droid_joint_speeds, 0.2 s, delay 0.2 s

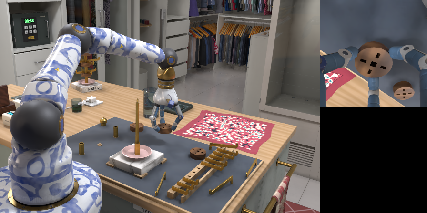R joints 143 -62 115 81 57 72 -138, 607 10 85, 1 0 -100, -25 97 0, 51, tips 0 -33 146, 29 17 146, -29 17 146. Torso joints 591. Base. Camera -376 -604 572, 79 51 -34, 55 -83 3

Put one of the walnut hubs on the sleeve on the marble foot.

[-0.48, 0.45, -0.52, 0.43, -0.32, 0.24, 0.25, 0.74, 0.000, 0.000, 0.000, 0.000, 0.000, 0.000, 0.000, 0.000, 0.000, 0.001, 0.000, 0.000, 0.00]
